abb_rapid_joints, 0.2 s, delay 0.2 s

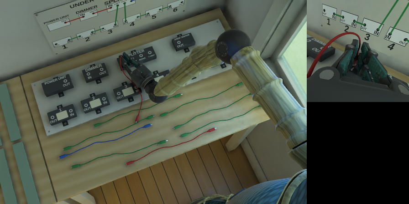R joints 90 5 27 81 -12 72 156, 945 -10 81, 98 17 -6, 17 -99 0, 11. Torso joints 777. Camera 224 287 1571, 30 -19 -94, -53 -85 0
MoveAbsJ [90.1,4.9,26.7,81.1,-12.1,71.5,155.8], vmax, fine, tool0;
g_MoveTo 10.9;
Set_torso [776.6];

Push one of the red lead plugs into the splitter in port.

MoveAbsJ [89.4,4.4,26.2,80.1,-11.8,70.9,156.3], vmax, fine, tool0;
g_MoveTo 0.0;
Set_torso [779.2];
